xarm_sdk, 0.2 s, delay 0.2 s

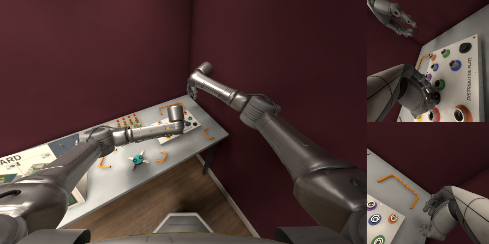R 843 -71 953, -5 -9 -99, 90 44 -8, 29, tips 15 28 134, 26 73 136, 7 73 135, -11 44 71. L 688 70 855, 7 34 -94, -98 17 -1, 13, tips 16 -34 134, 25 -64 135, 7 -63 135, -11 -46 60. Base. Camera 137 0 1457, 68 -1 -74, -1 -100 0
right.set_servo_cartesian([842.8, -70.6, 953.3, -175.3, 3.4, 116.2])
right.set_gripper_position(240)
right.move_thumb(14.9, 27.8, 133.9)
right.move_index(26.1, 73.4, 135.8)
right.move_middle(6.9, 73.4, 135.2)
right.move_ring(-10.7, 43.6, 71.2)
left.set_servo_cartesian([688.0, 69.8, 854.5, -179.6, 20.4, -99.9])
left.set_gripper_position(110)
left.move_thumb(15.8, -34.0, 134.0)
left.move_index(25.4, -63.9, 135.4)
left.move_middle(6.6, -63.3, 134.9)
left.move_ring(-11.0, -46.3, 60.3)
base.move(0.0, 0.0, 0.0)

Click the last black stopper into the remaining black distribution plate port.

right.set_servo_cartesian([842.6, -71.6, 954.0, -175.2, 3.4, 116.2])
right.move_thumb(14.5, 27.9, 133.8)
right.move_index(26.4, 74.0, 136.0)
right.move_middle(7.0, 73.5, 135.6)
right.move_ring(-10.6, 43.6, 71.3)
left.set_servo_cartesian([688.0, 70.0, 845.4, -179.5, 20.5, -99.9])
left.set_gripper_position(0)
left.move_thumb(12.4, -42.6, 132.0)
left.move_index(24.7, -60.6, 134.3)
left.move_middle(6.5, -59.1, 134.0)
left.move_ring(-11.0, -45.9, 60.4)
base.move(0.0, 0.1, 0.0)
